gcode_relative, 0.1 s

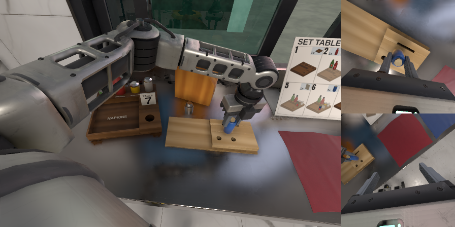R 366 -247 255, 43 0 -90, 0 -100 0, 110. L 503 44 71, 8 7 -99, 66 -75 0, 33. Base. Head 32 47. Camera 107 43 474, 58 37 -73, 54 -84 0

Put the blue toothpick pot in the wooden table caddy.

T2 G91 G1 X-3.4 Y8.1 Z17.1 A-0.1 B0.2 C0.0 S26.8
